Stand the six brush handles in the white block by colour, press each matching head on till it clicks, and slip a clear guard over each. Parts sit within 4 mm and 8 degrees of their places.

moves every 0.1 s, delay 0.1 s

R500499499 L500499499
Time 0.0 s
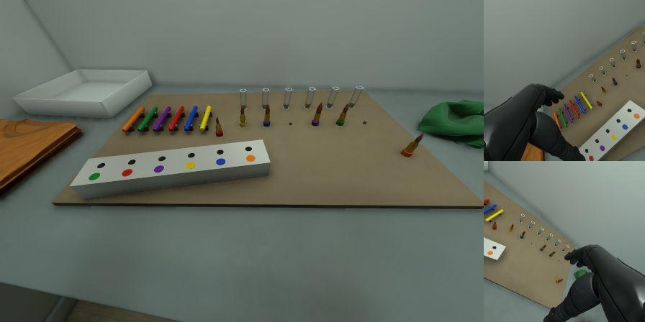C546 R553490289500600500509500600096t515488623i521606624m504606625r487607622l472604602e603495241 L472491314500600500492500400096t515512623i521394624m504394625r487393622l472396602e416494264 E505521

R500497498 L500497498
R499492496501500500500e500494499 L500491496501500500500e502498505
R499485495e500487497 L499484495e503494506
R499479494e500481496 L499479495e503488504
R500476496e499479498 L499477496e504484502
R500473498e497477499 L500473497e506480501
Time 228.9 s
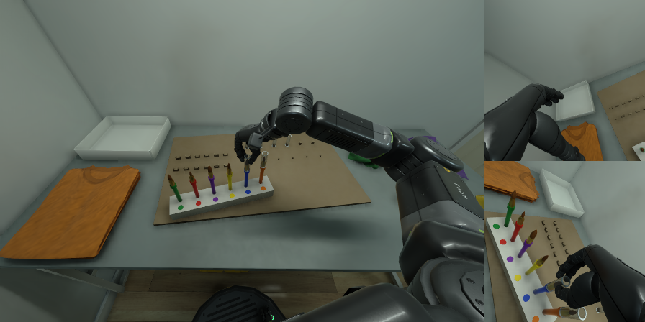C547 R509599347501600500425501566011t515534624i524559625m506561625r490543556l478542551e601573318 L429505344500600500529500404096t515512623i521394624m504394625r487393622l472396602e409516278 E483544

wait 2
Rt500505499i499498499m500497499
R499499499t499500500i500499500m500499500
Rt500499500i500501500m500501500
Rt500499500i500502500m500502500
R500499498t500499500i500503500m500503500
R500498498t500498500i500503500m500503500
R500492499t501493500i500508500m500507500r500498503l500499501
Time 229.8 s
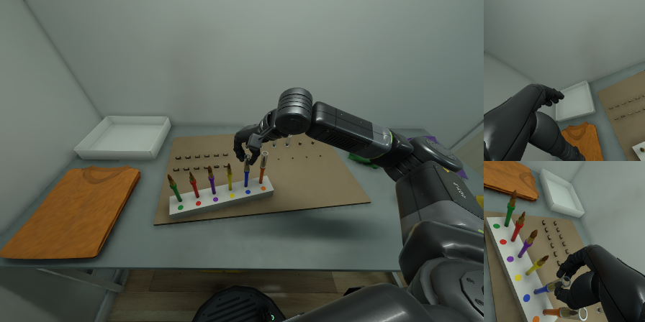C547 R509599346501600500425501566016t514532625i524561625m506564625r490543556l478542551e601573318 L429505343500600500529499404096t515512623i521394624m504394625r487393622l472396602e409516278 E483544

R500484500m500505500r500499503l501498505
R503471503501501500500m500502500r500498507l500499504
R507463509501502499500r500500504l500499503
R517469522500505500500r500499502l500500502
R526483534500507500500r500500502
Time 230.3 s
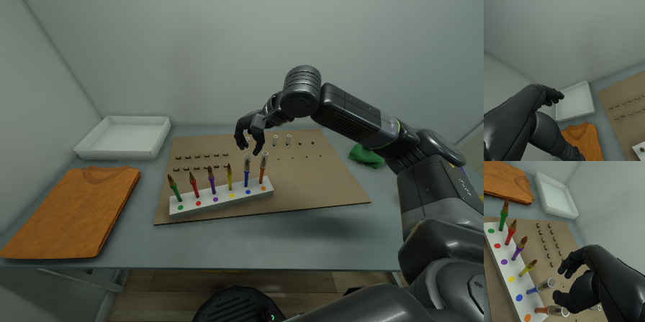C547 R511588349502600501426501568028t515525625i524569625m506568625r490541562l478540556e600569319 L429505343500600500529500404096t515512623i521394624m504394625r487393622l472396602e409516278 E483544

R533499542500509500500l501500502e514496491
R533509543500510500500m500501500r500500502e514500490
R533517542500510500500r500500502l500500502
R531520540501509500500l500500502
R531523540501509500500r500499501
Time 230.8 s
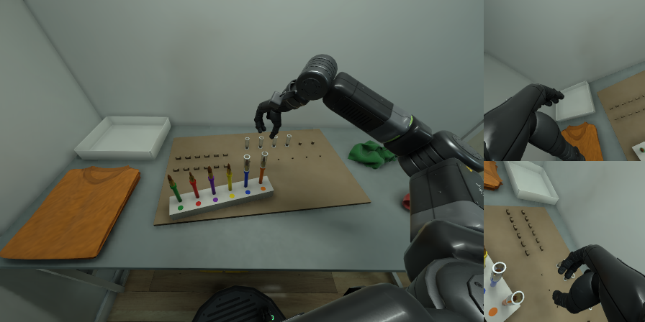C547 R526590370501600499438501578029t515525625i524569625m506569625r490541565l478540558e605567316 L429505343500600500529500404096t515512623i521394624m504394625r487393622l472396602e409516278 E483544

R530524540501510500500r500499501
R531525539501510500500
R530525538501509500500
R530525538501509500500
R529526539501510500500
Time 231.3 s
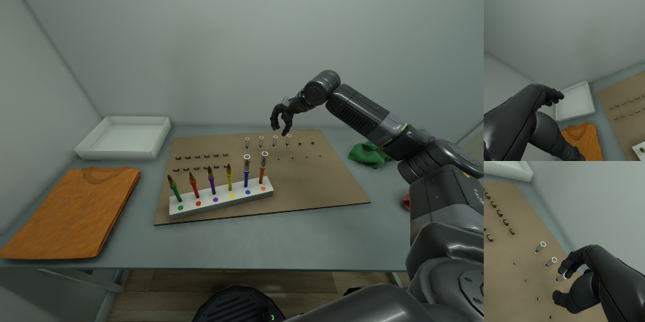C547 R542603390501600500451500587029t515525625i524569625m506569625r490540566l478539559e606571314 L429505343500600500529500404096t515512623i521394624m504394625r487393622l472396602e409516278 E483544

R529527539501510500500
R529527538501509500500e488505508
R527527535501508500500
R523524531501507500500
R515520521
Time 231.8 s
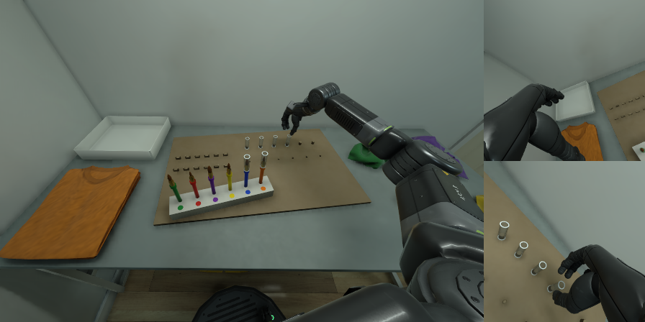C547 R557617410500600500465500594029t515525625i524569625m506569625r490540566l478540559e601574317 L429505343500600500529500404096t515512623i521394624m504394625r487393622l472396602e409516278 E483544

R509513512501502500500
R503506505
hold
R499498499
hold
hold
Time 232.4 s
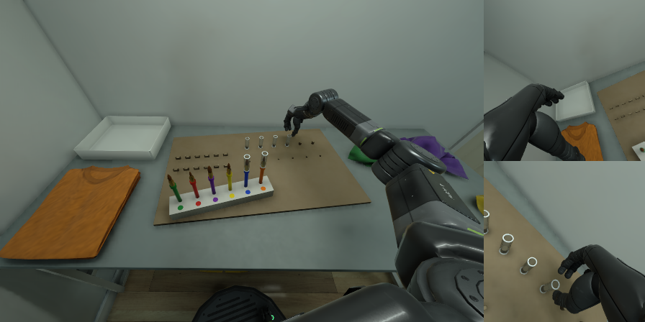C547 R561623415500600500468500595029t515525625i524569625m506569625r490540566l478540559e597577319 L429505343500600500529500404096t515512623i521394624m504394625r487393622l472396602e409516278 E483544

R499502499
R499507498
R499513498
R499517498
R499516499
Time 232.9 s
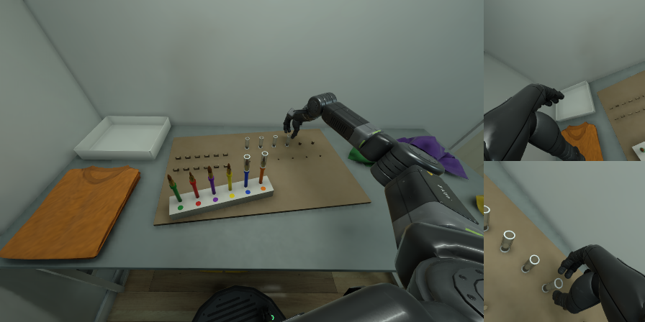C547 R560627414500600500468500595029t515525625i524569625m506569625r490540566l478540559e597578319 L429505343500600500529500404096t515512623i521394624m504394625r487393622l472396602e409516278 E483544

R499511499500500500500
R499505499
hold
R499498499500500500500
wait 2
R499499498t500506500i500496500m500496500
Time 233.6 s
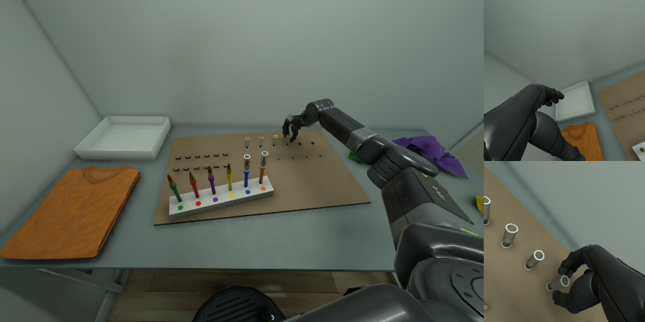C547 R560631415500600500468500595029t515525625i524569625m506569625r490540566l478540559e596580319 L429505343500600500529500404096t515512623i521394624m504394625r487393622l472396602e409516278 E483544

R499500498
Ri500496500m500496500
R500499499t500505500i500496500m500496500
Rt500505500i500496500m500496500
Rt500505500i500496500m500496500
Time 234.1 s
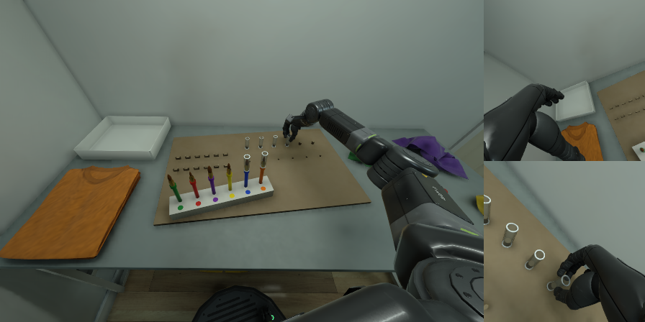C547 R560632414500600500468500595016t515532625i524563625m506564625r490540566l478540559e596580318 L429505343500600500529500404096t515512623i521394624m504394625r487393622l472396602e409516278 E483544

Rt500503500i500495500m500496500
Rt500503499i500499500m500499500
Rt500508497i499498499m500498499r500500499l500500499
R499497499t501512496i499497498m500497498r500500497l501500497
R499491499t501512496i499495498m500495497
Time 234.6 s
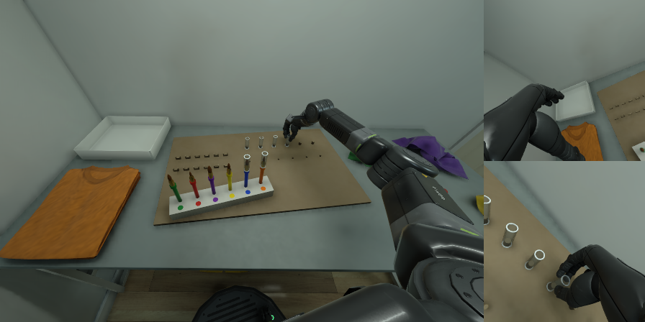C547 R560632414500600500468500595012t515535624i524562625m506562625r490540565l478540559e596580318 L429505343500600500529500404096t515512623i521394624m504394625r487393622l472396602e409516278 E483544

R499482498i499494498r500500497
R498472497r500500497l501500498
R495466493500499500500l500500498
R486460484500495500500r500500497l500500498
R478460474500491500500r500500497l500500498
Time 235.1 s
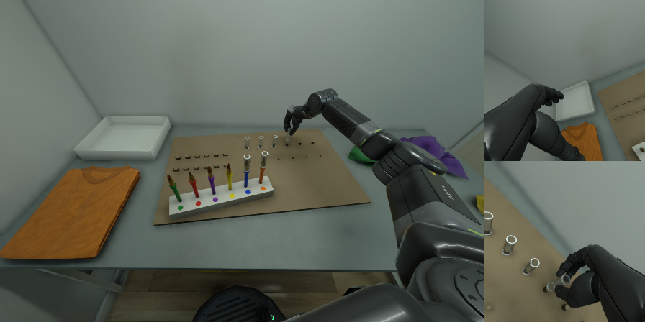C547 R559621413500600500467500594011t515536624i524562625m506562625r490540561l479540555e597577318 L429505343500600500529500404096t515512623i521394624m504394625r487393622l472396602e409516278 E483544

R470462467500489500500e513487495
R468466464499488500500r500501498l500501498
R465469461499487500500
R464472461499487500500
R463473460500486500500r499501499l500501499
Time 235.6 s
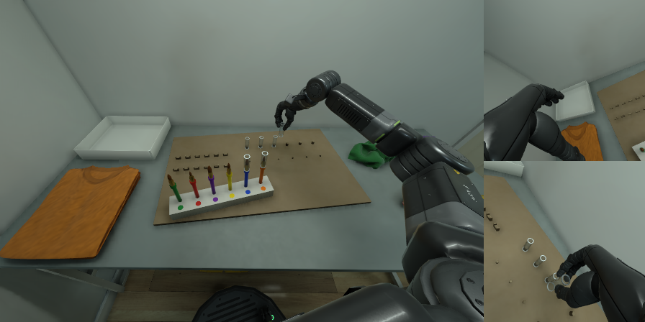C547 R544603396500600500449500586011t515536624i524562625m506562625r490541558l479541552e603572316 L429505343500600500529500404096t515512623i521394624m504394625r487393622l472396602e409516278 E483544

R463474459500486500500
R463475459500487500500
R463477459499487500500r500501499l500501499
R462477459499487500500e492492507
R462477458499487500500
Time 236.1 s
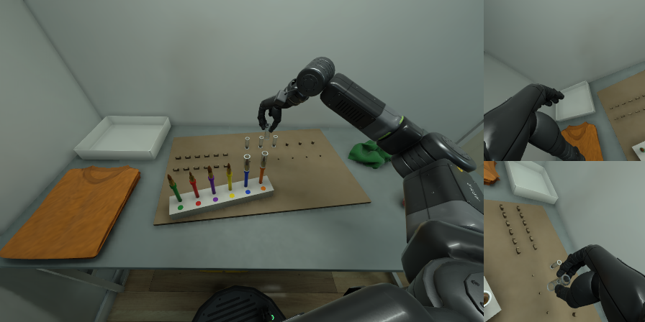C547 R526592377501600501431500572011t515536624i524562625m506562625r490542556l478542551e603569317 L429505343500600500529500404096t515512623i521394624m504394625r487393622l472396602e409516278 E483544

R462479458500487500500
R462480458500486501500
R461481457500486501500
R462484457499487500500
R463490459499489500500
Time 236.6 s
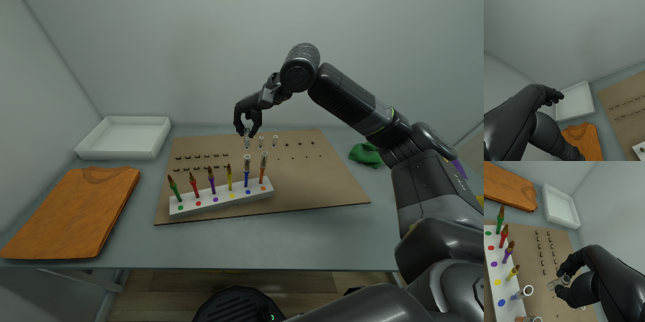C547 R507582356500600501416500554011t515536624i524562625m506562625r490542556l478542551e596566322 L429505343500600500529500404096t515512623i521394624m504394625r487393622l472396602e409516278 E483544

R467496463499491500500
R477504474500495500500
R487508486500498500500
R495507494
R499503498
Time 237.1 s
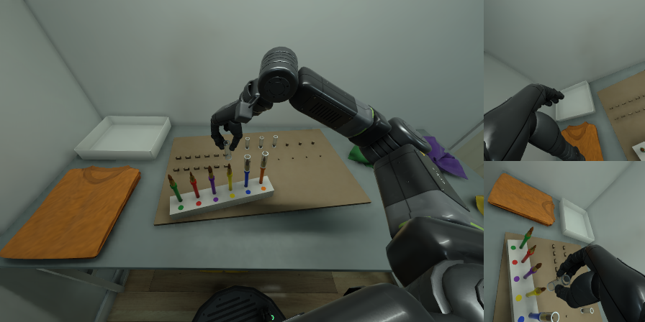C547 R495583343500600500410500545011t515536624i524562625m506562625r490542556l478542551e587567326 L429505343500600500529500404096t515512623i521394624m504394625r487393622l472396602e409516278 E483544

hold
hold
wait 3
R501499499
hold
hold
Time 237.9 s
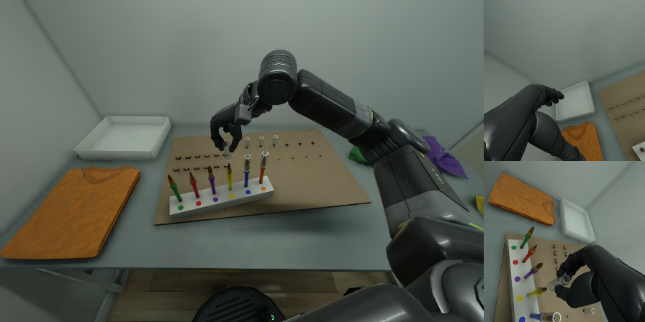C547 R495583343500600500411500545011t515536624i524562625m506562625r490542556l478542551e587567326 L429505343500600500529500404096t515512623i521394624m504394625r487393622l472396602e409516278 E483544

hold
R501503499500500502500
R503508498499500504500
R503512498
R502515499e506506496
R500517499e505505497
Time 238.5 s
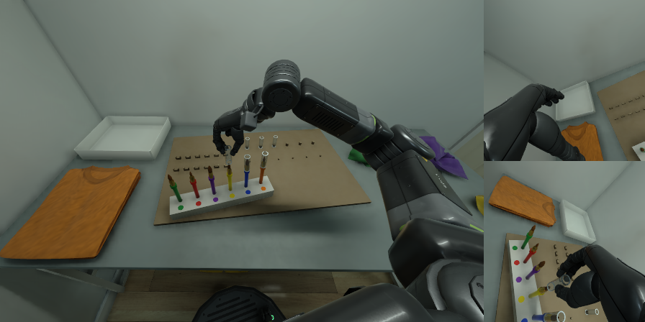C547 R495587343497600499411497545011t515536624i524562625m506562625r490542556l478542551e590570324 L429505343500600500529500404096t515512623i521394624m504394625r487393622l472396602e409516278 E483544

R499518499
R499516499
R500515499
R500513498
R500512498t500509497i499493498r500501500
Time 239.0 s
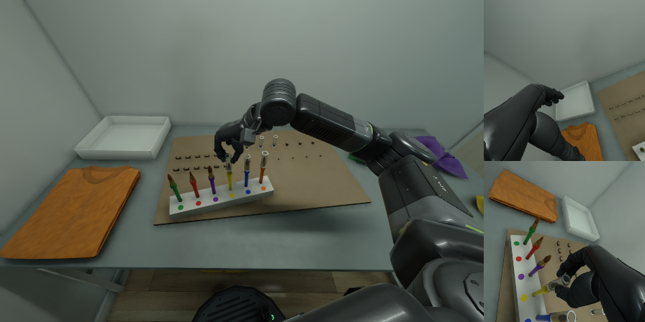C547 R495595343497600499411497545011t515536624i524561625m506562624r490542556l478542551e592573323 L429505343500600500529500404096t515512623i521394624m504394625r487393622l472396602e409516278 E483544

R500510499
R500509500
R500505499
hold
hold
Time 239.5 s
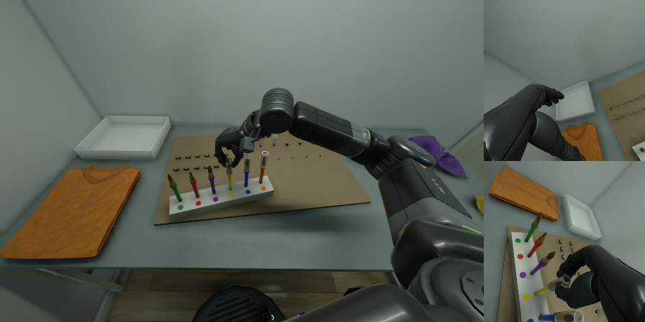C547 R495599343497600499411497545011t515535624i524560625m506562624r490543556l478542551e593575322 L429505343500600500529500404096t515512623i521394624m504394625r487393622l472396602e409516278 E483544

hold
Rt501505499i500497500m500498500
R500499499t501500500i500499500m500499500
Rt500499500i500501500m500501500
Rt500498500i500502500m500502500
Rt500498500i500503500m500503500
R499498499t500498500i500503500m500503500
R499492499t500493500i500505500m500505500r500499502l501498502
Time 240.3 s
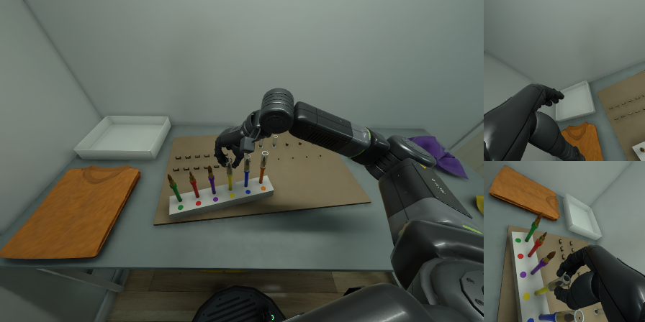C547 R495599343497600499411498545017t515532624i524563625m506564625r490543556l478542551e593575322 L429505343500600500529499404096t515512623i521394624m504394625r487393622l472396602e409516278 E483544

R500484500r500498506l500499502
R503471503500501500500t500495500i500503500r500499505l500499504
R507463509500502500500r500499503l500499503
R516469522500505500500t500499500i500501500m500500501r500500502l501497504
R525482536500508499500r500500502l501498503
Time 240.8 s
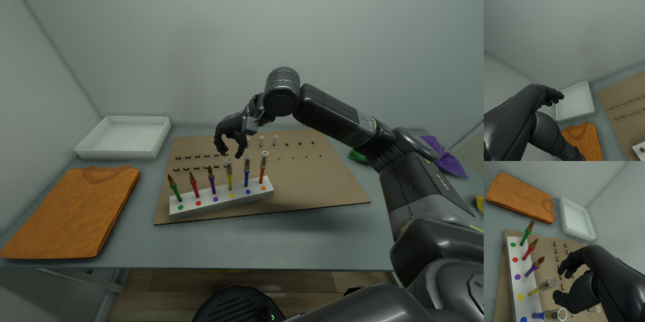C547 R497588345496600499411497546028t515526624i524568625m506569625r490541562l478540555e592571323 L429505343500600500529500404096t515512623i521394624m504394625r487393622l472396602e409516278 E483544

R531499544500509499500r500500502l501500504
R531509544501509499500r500500502
R532517543501509499500r500500502l500500502
R531520542500509499500
R529522541500509500500r500499501
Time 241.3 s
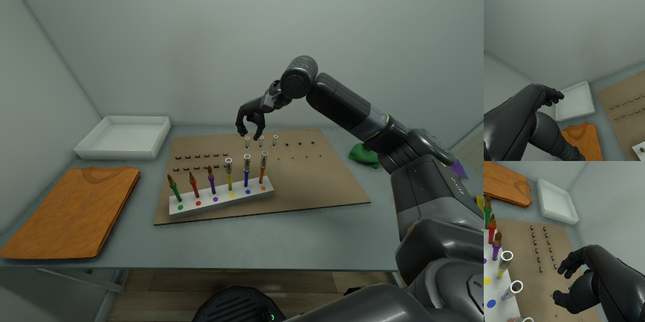C547 R512591367498600499420499559028t515525624i524568625m506569626r490541565l479539560e597570320 L429505343500600500529500404096t515512623i521394624m504394625r487393622l472396602e409516278 E483544

R528524540501510499500e505504496
R528525540501510499500e503504497
R528526540501510499500e499505499
R527526539501509499500
R527526539501509499500
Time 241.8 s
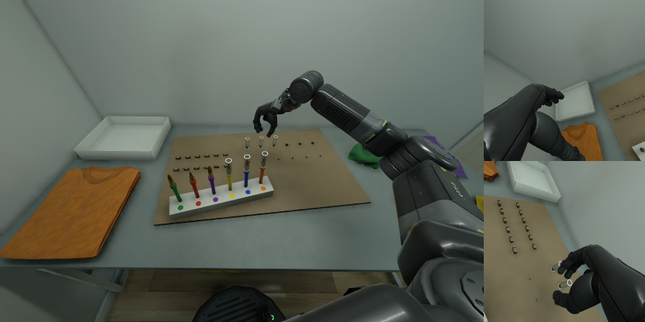C547 R527604388499600499431500572028t515525624i524568625m506569626r490540566l479539560e599573319 L429505343500600500529500404096t515512623i521394624m504394625r487393622l472396602e409516278 E483544

R527527539501509499500
R527527538500509499500
R525526536501508499500
R522524532501507500500
R515520522
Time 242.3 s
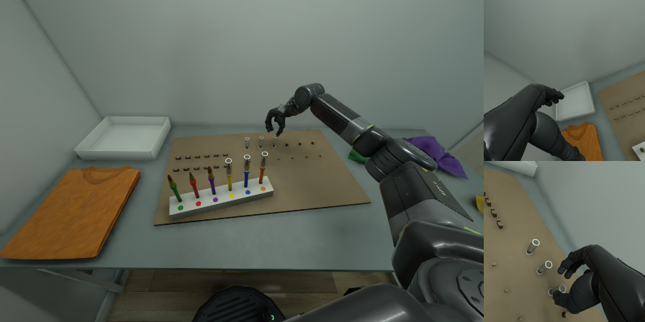C547 R541618408500600499442500581028t515525624i524568625m506569626r490540566l479539560e594577321 L429505343500600500529500404096t515512623i521394624m504394625r487393622l472396602e409517278 E483544

R508514512501502500500
R502506505
hold
hold
hold
hold
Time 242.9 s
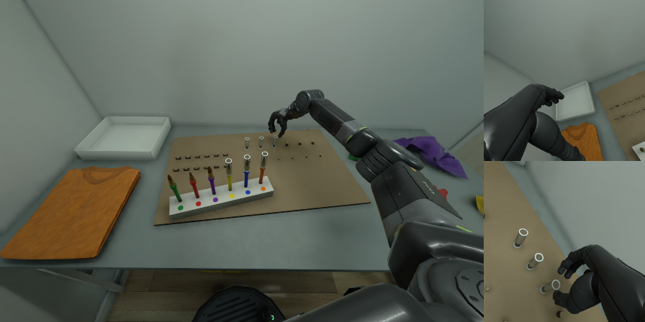C547 R544623413500600500444500583028t515525624i524568625m506569626r490540566l479539560e590579322 L429505343500600500529500404096t515512623i521394624m504394625r487393622l472396602e409517278 E483544

hold
hold
R499497498
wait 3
R499502499
R499507499
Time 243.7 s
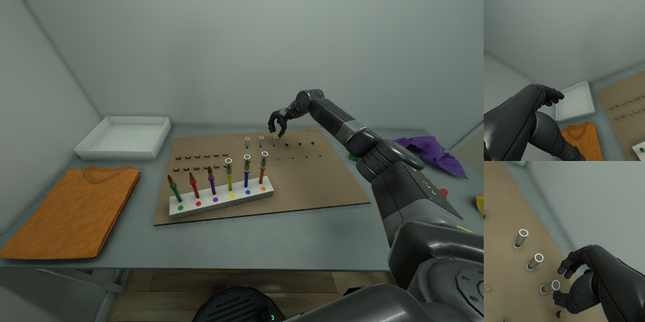C547 R544623413500600500444500583028t515525624i524568625m506569626r490540566l479539560e590578322 L429505343500600500529500404096t515512623i521394624m504394625r487393622l472396602e409516278 E483544

R500514498
R500517498499501499500
R500516498
R499511499500500500500
hold
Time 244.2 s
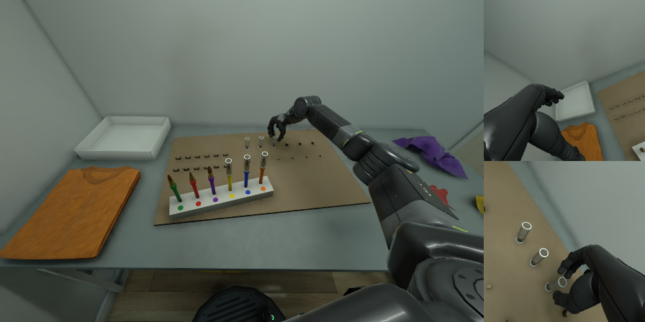C547 R544630413500600499445501584028t515525624i524568625m506569626r490540566l479539560e589581322 L429505343500600500529500404096t515512623i521394624m504394625r487393622l472396602e409517278 E483544

hold
hold
R500500498t500503500i500497500m500497500
Rt500505500i500495500m500494500
R499500499i500495500
Rt500505500i499495500m500494500
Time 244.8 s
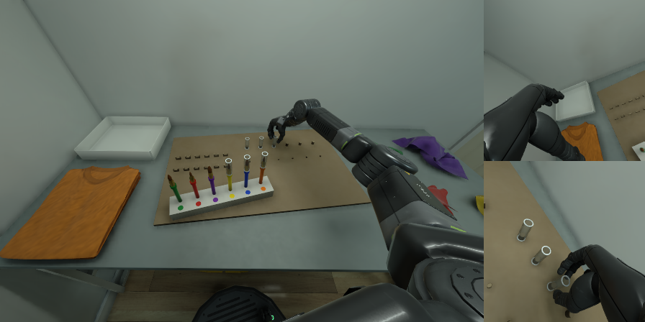C547 R544632413500600499445500583023t515528624i524566625m506566626r490540566l479539560e589582322 L429505343500600500529500404096t515512623i521394624m504394625r487393622l472396602e409516278 E483544

Rt500504500i499495500m500494500
Rt500504500i500495500m500494500
Rt500499500i500495500m500499499
Ri500494500
Rt500506498i499498499m500496498
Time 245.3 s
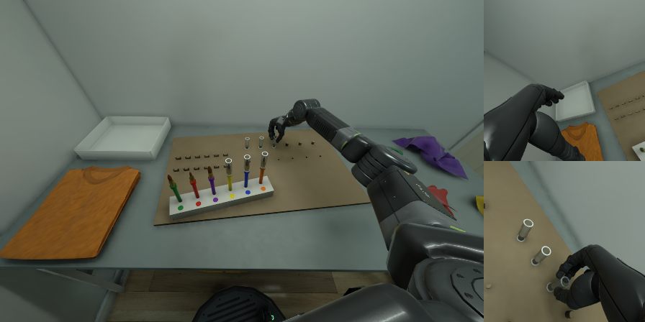C547 R544632413500600500445500583014t515531625i524559626m506560626r490540566l479539560e588582322 L429505343500600500529500404096t515512623i521394624m504394625r487393622l472396602e409517278 E483544

R500497498t501512497i499498498m500494498r500501498l501501498
R500491498t501510498i500500499m500495499r500500497
R500483499t501509498i500498499r500500497l501500497
R498472498i499496499m500494498r500500497l500500497e504487503
R496464496500499500500r500500497
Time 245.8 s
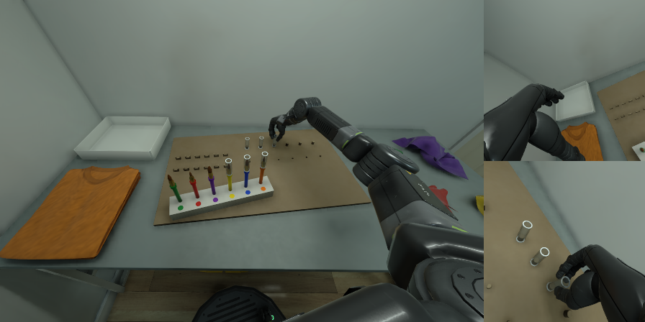C547 R544629413500600499445500583012t515533624i524559625m506560626r490540563l479539558e589581322 L429505343500600500529500404096t515512623i521394624m504394625r487393622l472396602e409517278 E483544

R490457488500497500500r500500497l500500498
R483454479500494500500r500500497l501501498
R475456471500492500500
R470462465500492500500t500509497m500493497r500501498l500501498
R467468461500491500500t500511497l500500498
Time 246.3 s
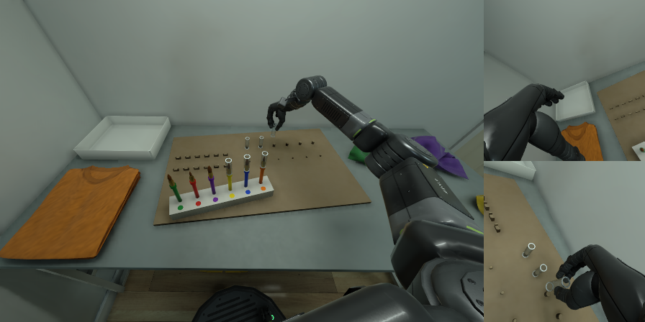C547 R538609406500600500439500579011t515533624i524558625m506560626r491540559l479540554e593574322 L429505343500600500529500404096t515512623i521394624m504394625r487393622l472396602e409516278 E483544

R466473459499491500500t501512496i499495498m499492497r499501498l500500498
R465476458499491500500l500501498e501492501
R463479458499491500500r499501499
R462480456500491500500m500493497r500502499
R462483456500491500500
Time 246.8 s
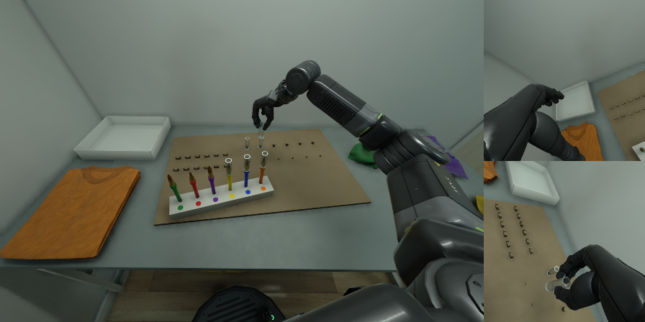C547 R521596386500600500428500569011t515533624i523558625m506559626r490541556l478541551e595570321 L429505343500600500529500404096t515512623i521394624m504394625r487393622l472396602e409516278 E483544

R463483456500491500500
R463485457499492500500
R463485457499492500500
R462486455500491500500e480493510
R462486456500491500500t500510497i499496499
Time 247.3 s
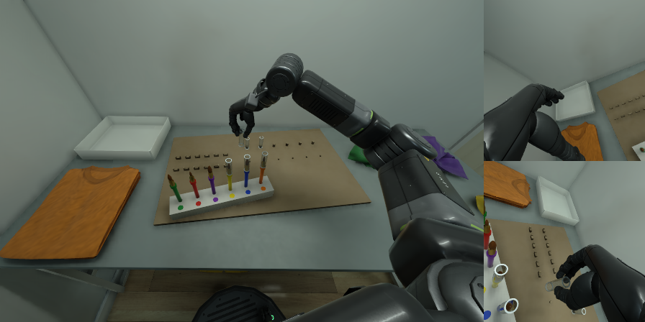C547 R502589364501600500418501558011t516533624i523558625m506559626r490543556l478541551e590569325 L429505343500600500529500404096t515512623i521394624m504394625r487393622l472396602e409516278 E483544

R463487456500491500500t500509498i500497499m500494497
R465489458499492500500
R468492461499494500500t500508498
R476496471m500495498
R485500481500498501500
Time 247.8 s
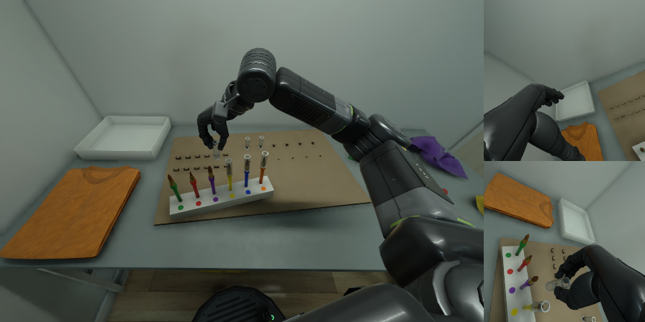C547 R485583344501600500411501546011t515532624i524558625m506559626r490543556l478541551e578566330 L429505343500600500529500404096t515512623i521394624m504394625r487393622l472396602e409516278 E483544

R493501491
hold
hold
hold
hold
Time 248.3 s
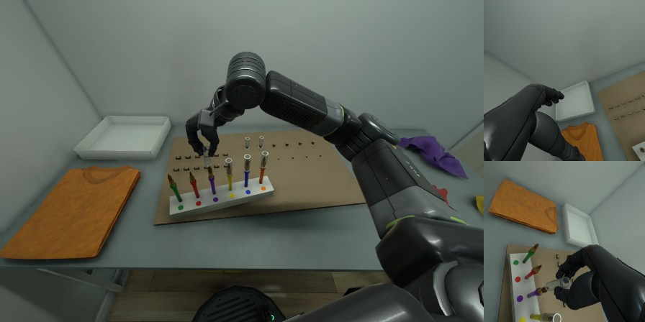C547 R480584339500600500410500544011t515532624i524558625m507559626r490543556l478541551e574567330 L429505343500600500529500404096t515512623i521394624m504394625r487393622l472396602e409516278 E483544

hold
hold
R501500499
hold
R501500499
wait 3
R500501501503500497500
R499504502506500495500
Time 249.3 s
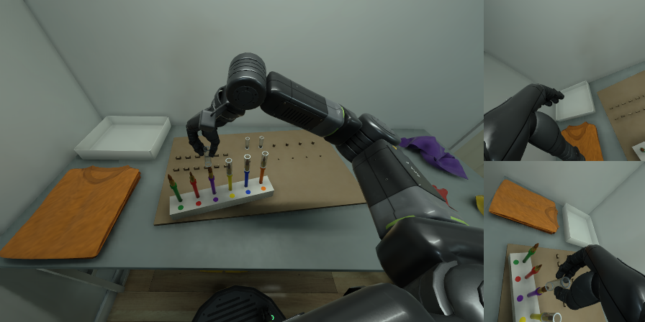C547 R481584339500600500410500544011t515532624i524558625m507559626r490543556l478541551e575567330 L429505343500600500529500404096t515512623i521394624m504394625r487393622l472396602e409516278 E483544

R498509501505500496500
R499513499
R500517498
R501518498
R501517498
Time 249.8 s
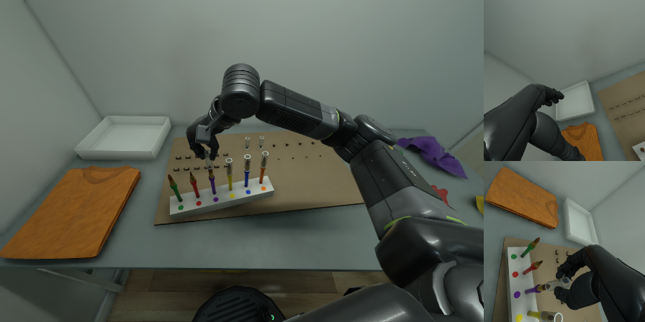C547 R481589340505600505410502544011t515532624i524558625m507559626r490543556l478541551e574568330 L429505343500600500529500404096t515512623i521394624m504394625r487393622l472396602e410516278 E483544

R501517497t500510497m499494498
R501515497t501511497i499497499
R501513497t501512496i499496499m500493497
R501511498
R501509499
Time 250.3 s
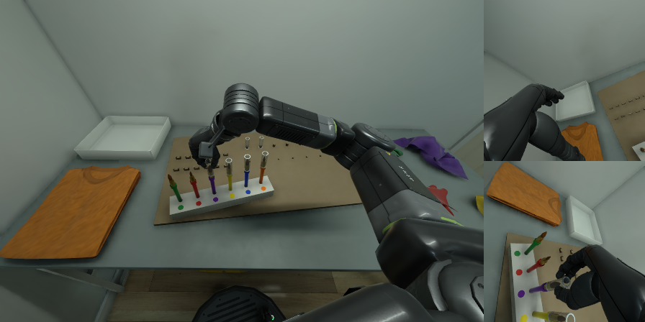C547 R481597339505600505410502544011t515533624i524558625m506559626r490543556l478541551e575572329 L429505343500600500529500404096t515512623i521394624m504394625r487393622l472396602e409516278 E483544

hold
R501502499
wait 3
Rt500506499i499498500m500496499
R500498499t500499500i500499500m500499500
Ri500501500m500501500
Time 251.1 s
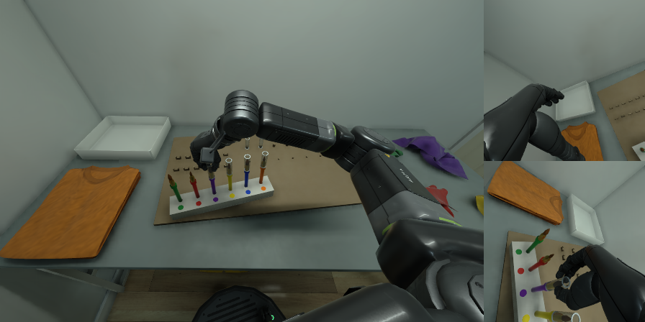C547 R481599339505600505410502544011t515533624i524558625m507559626r490543556l478541551e575574329 L429505343500600500529500404096t515512623i521394624m504394625r487393622l472396602e409516278 E483544

Rt500499500i500502500m500502500
Rt500499500i500503500m500503500
R500498499t500498500i500503500m500503500
R500492499t500493500i500509500m500508499r500499504l500500502e500493501
R501484500t500495500i500508500l500499503
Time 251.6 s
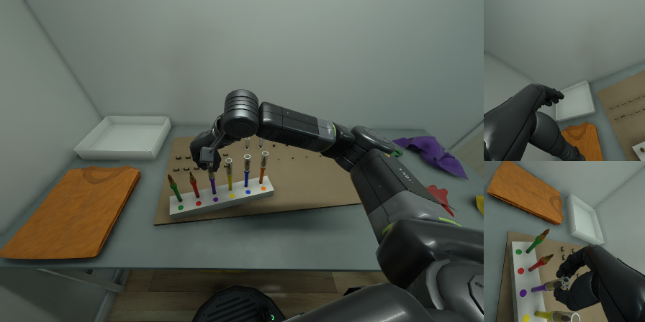C547 R481599339505600505410502544017t515530624i524561626m507563626r490543556l478541551e575574329 L429505343500600500529500404096t515512623i521394624m504394625r487393622l472396602e409516278 E483544

R504472504500502500500m500505499r500498507l501498506
R508464510500504500500l500499503
R516469523500508501500m499500500r500501503
R524483536500511501500r500500502l500500502
R530499544499514501500r500500502
